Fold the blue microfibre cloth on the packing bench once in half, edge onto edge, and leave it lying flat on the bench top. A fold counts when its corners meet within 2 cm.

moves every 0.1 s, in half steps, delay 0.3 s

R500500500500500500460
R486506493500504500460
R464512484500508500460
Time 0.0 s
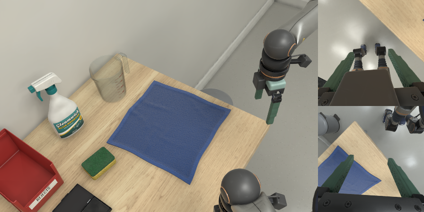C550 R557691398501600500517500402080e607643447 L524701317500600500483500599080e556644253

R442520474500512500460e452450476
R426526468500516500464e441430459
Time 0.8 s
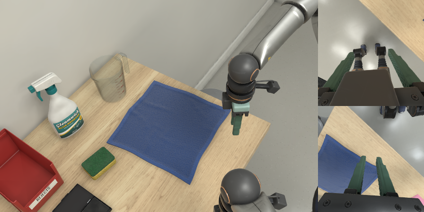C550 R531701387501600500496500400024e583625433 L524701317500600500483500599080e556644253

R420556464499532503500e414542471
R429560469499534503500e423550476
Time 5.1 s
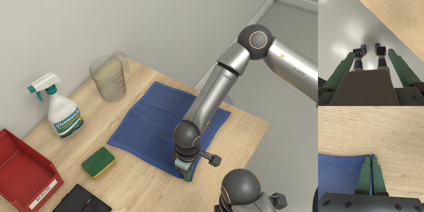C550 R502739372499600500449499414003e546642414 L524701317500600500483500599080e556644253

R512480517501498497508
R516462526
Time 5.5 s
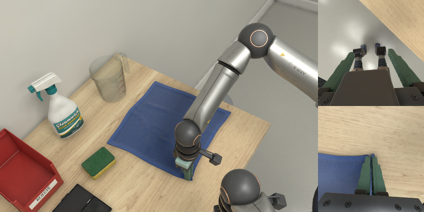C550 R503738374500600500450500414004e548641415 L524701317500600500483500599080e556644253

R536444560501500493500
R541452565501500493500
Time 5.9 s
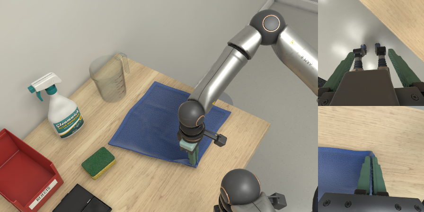C550 R508727383503600500449501414004e555638422 L524701317500600500483500599080e556644253

R523482540
R511494519501500497500
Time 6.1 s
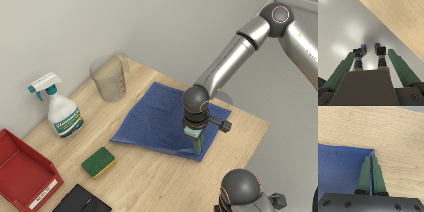C550 R512722390505600500449502414004e561637428 L524701317500600500483500599080e556644253

hold
hold
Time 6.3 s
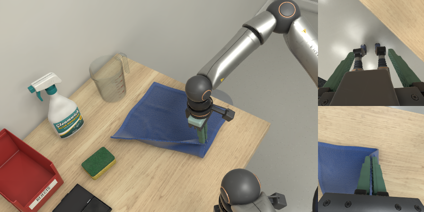C550 R516719396507600500450503414004e568638434 L524701317500600500483500599080e556644253

hold
hold
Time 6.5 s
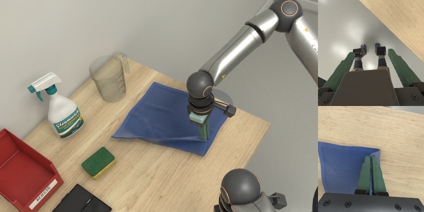C550 R516719397508600500450504414004e568639434 L524701317500600500483500599080e556644253

hold
hold
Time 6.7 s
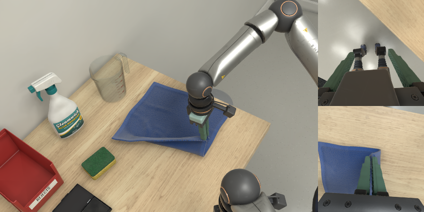C550 R516719397508600500450504414004e568639434 L524701317500600500483500599080e556644253

hold
hold
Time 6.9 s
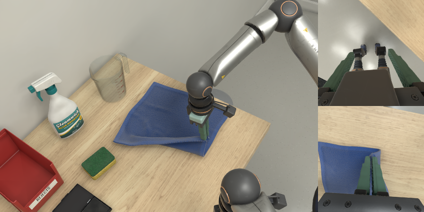C550 R516719397508600500450504414004e568639434 L524701317500600500483500599080e556644253

hold
R510494517
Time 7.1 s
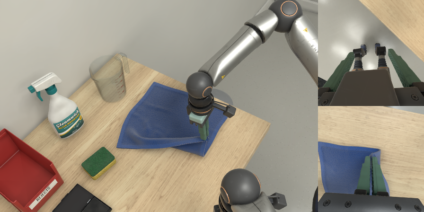C550 R516719397508600500450504414004e568639434 L524701317500600500483500599080e556644253

R521490537
R535488552500502496500
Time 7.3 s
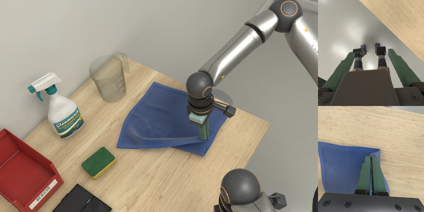C550 R516719397508600500450504414004e568639434 L524701317500600500483500599080e556644253

R542490562500502491500
R544498568499502489500
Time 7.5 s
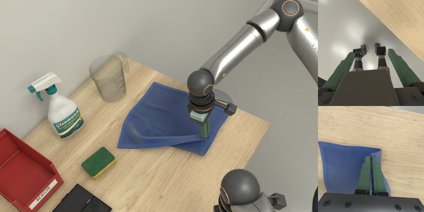C550 R518718400508600500450504414004e572640438 L524701317500600500483500599080e556644253

R544506568502500490500e547564540
R541516560502500490500e540574535
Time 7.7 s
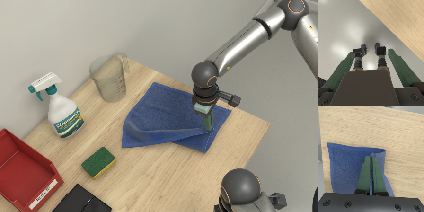C550 R522717407510599499449505414004e577644442 L524701317500600500483500599080e556644253

R536526554501500493500e533598529
R530532546501500493500e522642519 Le502498499
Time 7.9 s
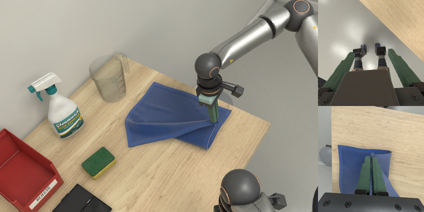C550 R527717414513599499449506414004e582651447 L524701317500600500483500599080e556644253

R523538536501500493500e510646502
R521542532e513602494
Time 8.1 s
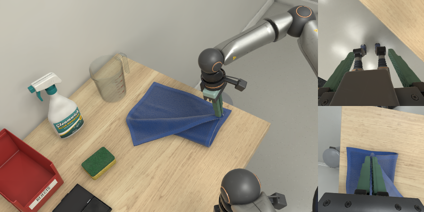C550 R531720420516599499449507414004e586662450 L524701317500600500483500599080e556644253

R520542528502500495500e519544498
R515542519503500497500e518518501
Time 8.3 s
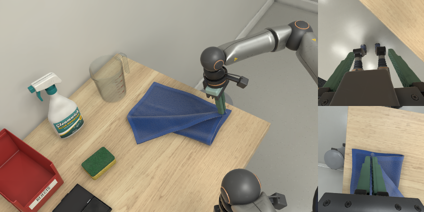C550 R532723423517599499450508414004e587670451 L524701317500600500483500599080e556644253

R508538512e512506501
R503528507e507498501
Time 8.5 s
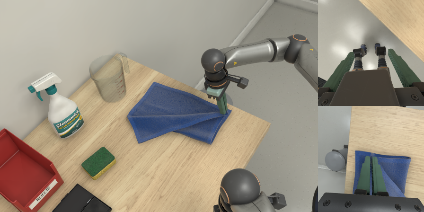C550 R535728427520598499450509414004e589684450 L524701317500600500483500599080e556644253

R502516504
R501506502500500500500
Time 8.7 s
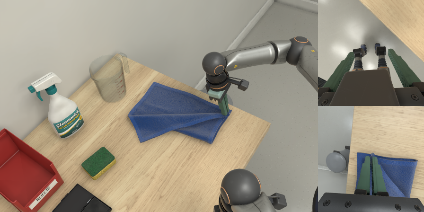C550 R536732428520598500450510414004e590685450 L524701317500600500483500599080e556644253

hold
hold
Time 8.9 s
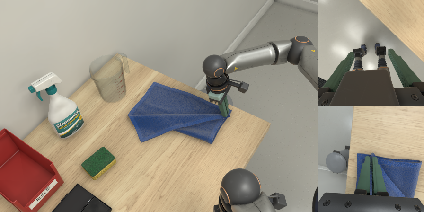C550 R536734429520598500450510414004e591685450 L524701317500600500483500599080e556644253

R499498498500500500520
R500498500
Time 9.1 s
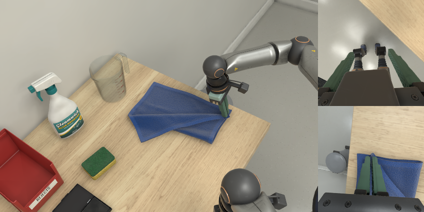C550 R536735429520598500450510414004e592685450 L524701317500600500483500599080e556644253

R501498502e501492502
R504498505
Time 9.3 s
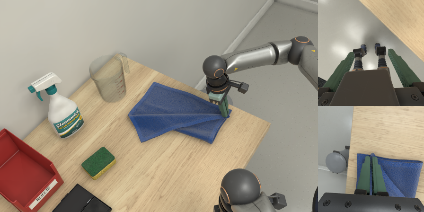C550 R536735429520598500450510414009e592685450 L524701317500600500483500599080e556644253

R505496506
R506492508
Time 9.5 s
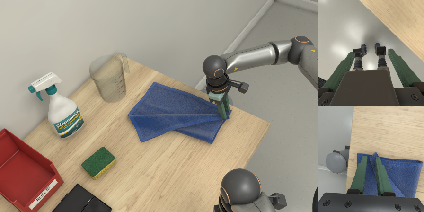C550 R536735429520598500450510414022e592685450 L524701317500600500483500599080e556644253

R507486510
R506478508
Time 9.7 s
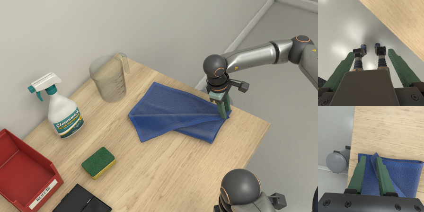C550 R537734430520598500450510414024e592685450 L524701317500600500483500599080e556644253

R502472505
R497464499
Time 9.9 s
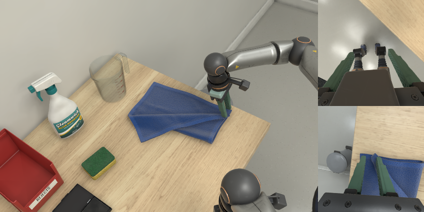C550 R537733431520598500450510414024e593686450 L524701317500600500483500599080e556644253

R492462493500504500500
R471476489501514502500
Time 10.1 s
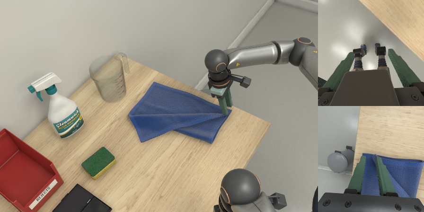C550 R538730431520598500450510414024e593686450 L524701317500600500483500599080e556644253

R448490487504528505500
R426496483507542510500
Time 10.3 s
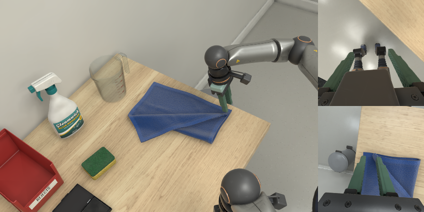C550 R537726431520598500449510414024e592684451 L524701317500600500483500599080e556644253

R414498480506550513500
R409498478504554514500
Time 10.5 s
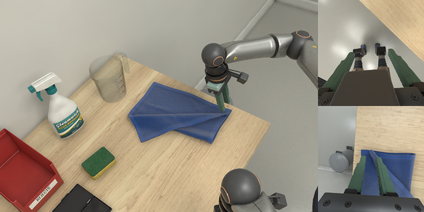C550 R532724429519598499441511420024e588674451 L524701317500600500483500599080e556644253

R407500479502556514500
R414500480500556515500e447468467
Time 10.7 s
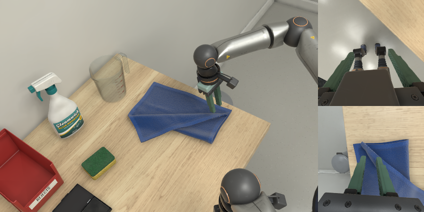C550 R525724428516599499431510429024e586666450 L524701317500600500483500599080e556644253

R418500480498556514500
R424500482497556512500
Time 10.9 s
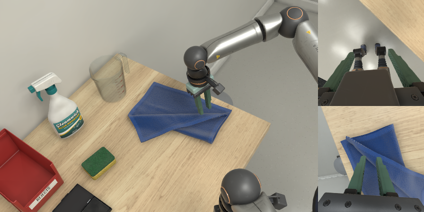C550 R513724425510599498414507449024e575651443 L524701317500600500483500599080e556644254

R426500483497556512500
R433500484497556512500
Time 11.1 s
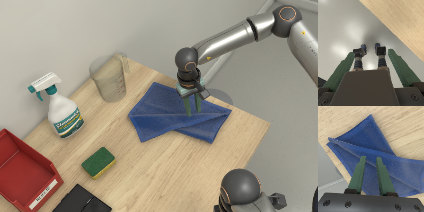C550 R507724423506600496407504463024e572649442 L524701317500600500483500599080e556644253

R438500484494556511500
R443502486492554512500
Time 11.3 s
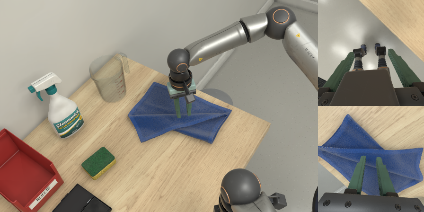C550 R496724421500600494401499489024e565647436 L524701317500600500483500599080e556644253

R446502487492554510500
R451502489491554509500
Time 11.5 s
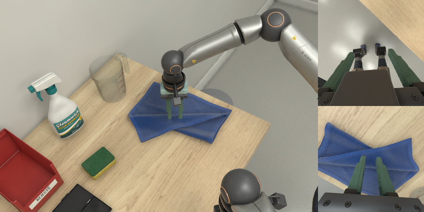C550 R490724419495600493401495510024e561646433 L524701317500600500483500599080e556644253

R456502489489556509500
R461504491489556509500
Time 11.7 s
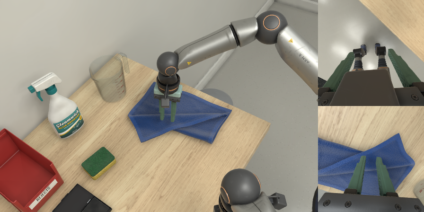C550 R485724418490599492404493526024e560646432 L524701317500600500483500599080e556644253

R464504492487554510500
R468504493484554509500
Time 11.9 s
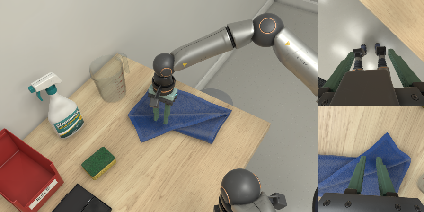C550 R480724417486599491411492545024e557646430 L524701317500600500483500599080e556644253

R473504493484552507500
R478504495485546507500
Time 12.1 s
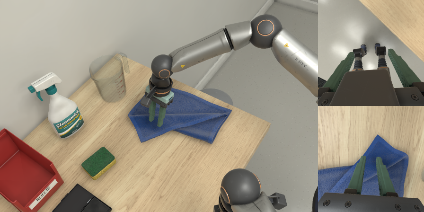C550 R476725416481598490423491563024e555646428 L524701317500600500483500599080e556644253

R483502497487538506500
R489502496489530505500
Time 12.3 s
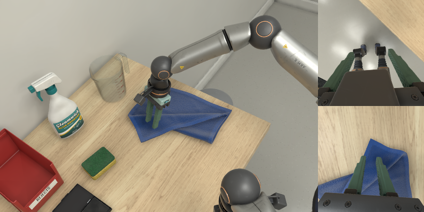C550 R472725415475596488441494581024e554646427 L524701317500600500483500599080e556644253

R492502497493520503500
R496500500496510502500
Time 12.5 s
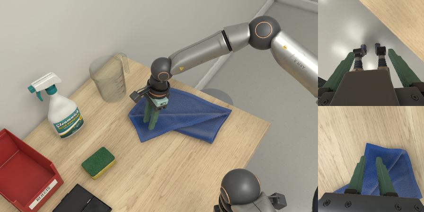C550 R470726414471595488454497589024e554646427 L524701317500600500483500599080e556644253

hold
hold
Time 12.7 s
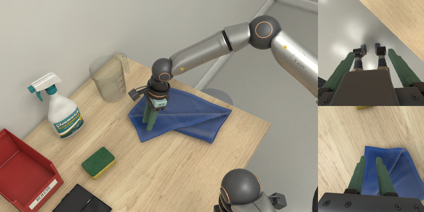C550 R469726414469594487462500592024e554645427 L524701317500600500483500599080e556644253

hold
R495514498
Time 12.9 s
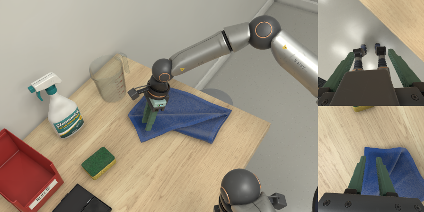C550 R469726414468594487463500593024e554645427 L524701317500600500483500599080e556644253

R480536496
R473550495
R477550493
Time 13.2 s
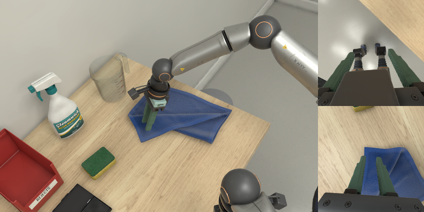C550 R468726414468594487463500593024e554646427 L524701317500600500483500599080e556644253

R487540495
R492530497
